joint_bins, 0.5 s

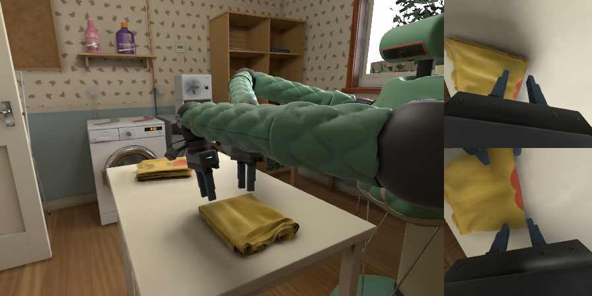R joints 109 24 -105 113 -78 64 63, 649 100 57, 4 21 -98, 40 -90 -18, 38. L joints 99 38 -95 100 101 -99 -94, 762 149 58, -15 12 -98, 40 -90 -17, 38. Torso joints 460. Camera 767 789 343, -7 -97 -24, -100 7 -2

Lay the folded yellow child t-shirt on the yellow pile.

126 127 127 128 125 126 129 88 125 128 127 128 126 130 128 88 128
